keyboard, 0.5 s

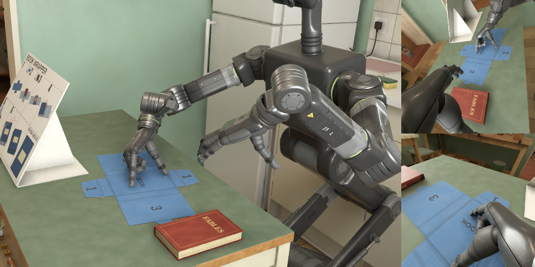R -114 577 1176, 35 87 -36, -73 0 -69, 71, tips 15 -12 123, 15 105 124, 6 43 75, -10 40 66, -21 39 60. L 105 415 936, 10 98 18, 93 -3 -36, 96, tips 15 30 112, 21 -124 112, 4 -125 114, -13 -125 109, -29 -118 91. Base. Camera 589, 2 35 94, 100 -5 0

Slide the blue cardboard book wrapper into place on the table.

R> d26 w20 q5 L> a22 f15 s4 k8 e18 j6
